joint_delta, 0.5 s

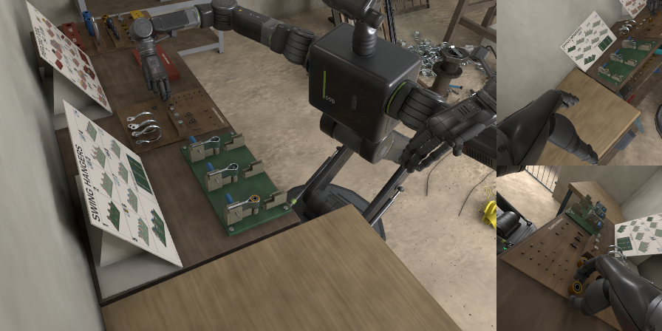R joints 121 83 -112 71 130 -88 -88, 424 -526 29, 0 0 -100, 26 97 0, 32, tips 15 23 124, 24 70 126, 7 71 125, -10 40 66, -22 38 59. L joints 128 81 -55 108 114 -109 12, 326 365 312, 0 0 -100, -87 49 0, 96, tips 15 12 123, 21 -106 124, 4 -106 125, -13 -107 122, -28 -104 102. Torso joints 171. Base. Camera 999 546 861, -48 -52 -71, -75 67 2

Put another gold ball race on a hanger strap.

R500500500500500500500479t500508500i500487500m500488500r500501499l500500500 B500500500
